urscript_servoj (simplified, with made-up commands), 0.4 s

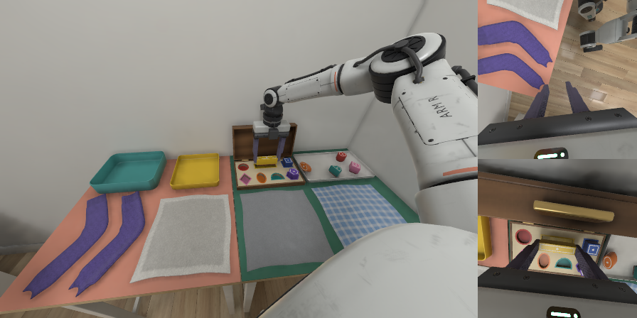R joints -61 137 32 71 125 -65 35, 536 -418 841, 0 0 -100, -43 -90 0, 89. L joints 95 65 -82 115 98 -101 -39, 400 300 934, 0 0 -100, -100 0 0, 44. Torso joints 294. Base. Head -31 39. Camera 143 -44 1274, 66 -40 -64, -51 -86 0
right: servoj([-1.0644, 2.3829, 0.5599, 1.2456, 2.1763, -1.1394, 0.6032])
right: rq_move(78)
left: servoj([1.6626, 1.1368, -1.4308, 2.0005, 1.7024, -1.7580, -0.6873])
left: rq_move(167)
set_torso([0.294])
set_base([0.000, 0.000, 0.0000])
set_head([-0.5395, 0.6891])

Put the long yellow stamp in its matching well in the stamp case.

right: servoj([-1.0737, 2.3856, 0.5615, 1.2384, 2.1770, -1.1351, 0.6006])
right: rq_move(98)
set_base([0.000, 0.000, 0.0003])
